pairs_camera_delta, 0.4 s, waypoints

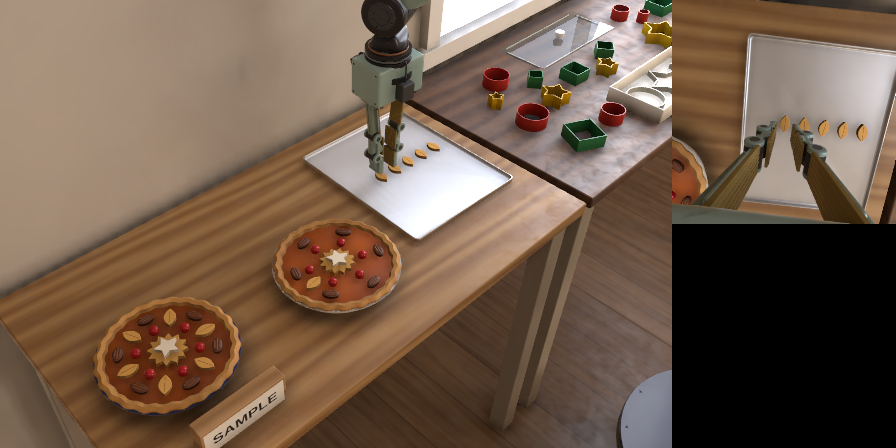R 101 -140 1548, 1 75 66, 77 -43 48, 27. Camera 998, -1 -74 -67

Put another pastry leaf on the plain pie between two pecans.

position x=-1 y=+24 z=+23 rotation rx=+0.6 ry=-0.7 rz=-0.5
